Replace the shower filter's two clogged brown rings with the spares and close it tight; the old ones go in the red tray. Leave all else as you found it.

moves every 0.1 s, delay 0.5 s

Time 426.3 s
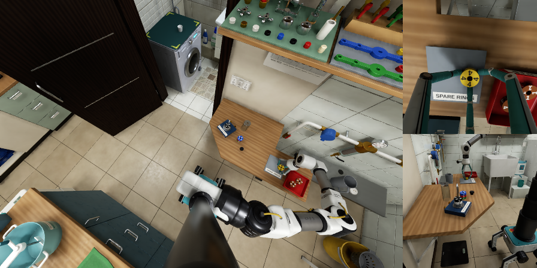C569 R659795289500600500557500418044t500471699i524514700m475514700e637674217

R490472507t500533488i458472479
R480462516
R466458526
R456457535
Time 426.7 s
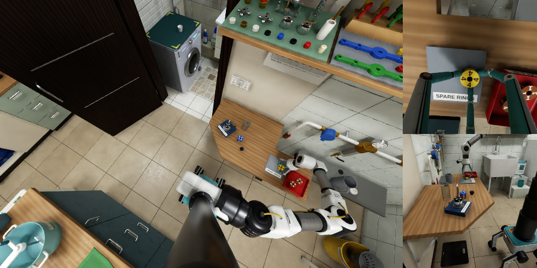C569 R659795289500600500557500418038t500475698i521514699m479515698e637674217

R449460540
R447463543
R445465545e501495533
R444468545e500495537
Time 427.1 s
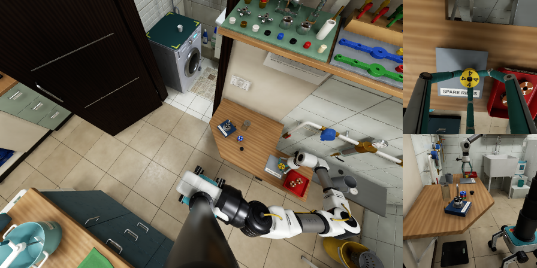C569 R656787292500600500557500418038t500474698i521514699m478514698e637671216

R443470545
R443471545
R443472546i459471478
R443473546
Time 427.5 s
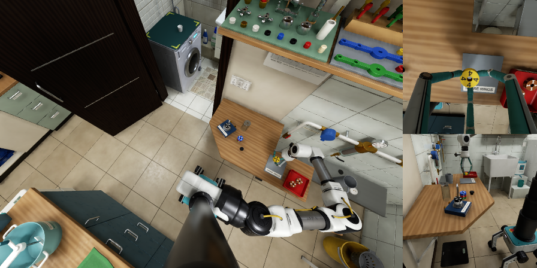C569 R641775305500600500557500418038t500474698i521514699m478514698e638669221

R443474547
R442476546
R442476547e483496555
R441477547t500534488i458471478m542472479e480495556
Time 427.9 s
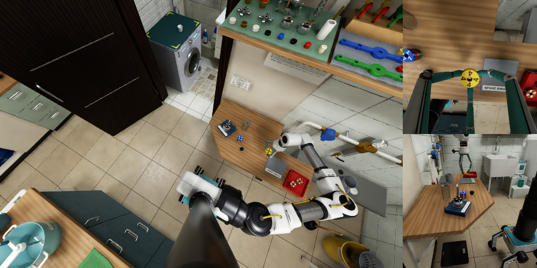C569 R624766319500600500557500418038t500474698i521514699m478514698e638667233

R441478547e477495555
R441480547e473495556
R441481547e469498555
R441482548m541472479e465498555
